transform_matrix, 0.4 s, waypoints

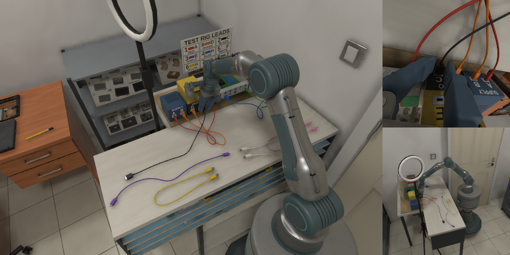R 685 24 59, 16 18 -97, 2 98 18, 24. Base. Camera -101 427 873, 63 -27 -73, -45 -89 -6
matrix: -0.987 0.022 0.161 0.685 0.051 0.983 0.179 0.024 -0.155 0.185 -0.971 0.059; gripper: 0.024
base: 0.000 0.000 0.000

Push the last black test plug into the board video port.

matrix: -0.987 0.022 0.161 0.642 0.052 0.983 0.178 0.019 -0.155 0.184 -0.971 0.094
